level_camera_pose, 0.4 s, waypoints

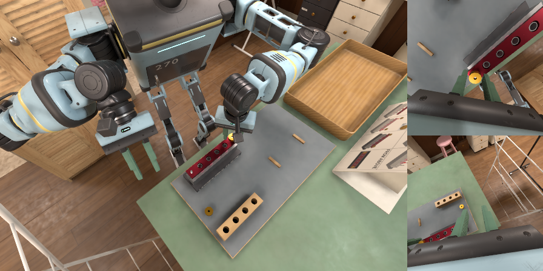R -147 434 180, 29 77 -58, -89 -1 -46, 31. L 68 590 354, -1 100 0, -97 0 25, 34. Base. Camera 702, -4 85 52, 100 5 0
R463609295529577442411499454031 L517647339499600500403500525034 B500500500

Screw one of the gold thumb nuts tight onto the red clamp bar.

L517647339500600499408499460000
